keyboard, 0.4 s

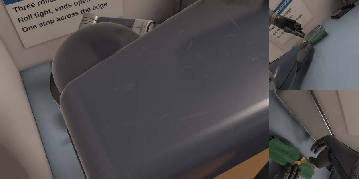R -94 730 701, 51 84 -18, -34 39 85, 16, tips 15 31 124, 24 62 125, 6 62 125, -10 40 66, -21 39 60. L -17 827 563, -17 92 35, 40 39 -83, 30, tips 56 -104 74, 27 -144 96, 4 -153 102, -18 -145 97, -40 -123 85. Base. Camera 1643, -3 78 62, 100 3 0

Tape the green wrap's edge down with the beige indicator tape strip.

R> d42 r18 w16 j2 z21 thumb 0 -14 0 index 0 14 0 middle -1 14 0 L> a6 r20 w13 i1 j1 x2 middle 0 -2 -2
